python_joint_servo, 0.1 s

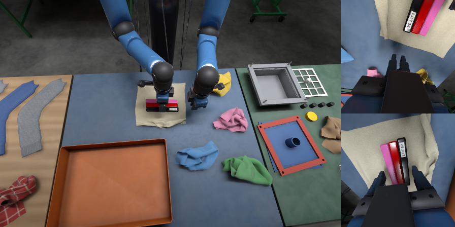R joints -34 7 100 0 -107 -57, 405 7 47, 0 0 -100, 100 2 0, 74. L joints -10 1 110 0 -111 -73, 427 156 61, 0 0 -100, -99 -13 0, 13. Torso joints 706. Base. Camera 738 10 704, -39 5 -92, 0 100 6
right.servo_j([-0.601, 0.115, 1.751, -0.001, -1.863, -0.989])
right.gripper.move(0.074)
left.servo_j([-0.170, 0.014, 1.918, 0.000, -1.933, -1.267])
left.gripper.move(0.013)
torso.move(0.706)
base.move(0.000, 0.000, 0.000)

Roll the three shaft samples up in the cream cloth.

right.servo_j([-0.571, 0.114, 1.751, -0.001, -1.863, -1.019])
right.gripper.move(0.057)
left.servo_j([-0.181, 0.023, 1.903, 0.002, -1.919, -1.264])
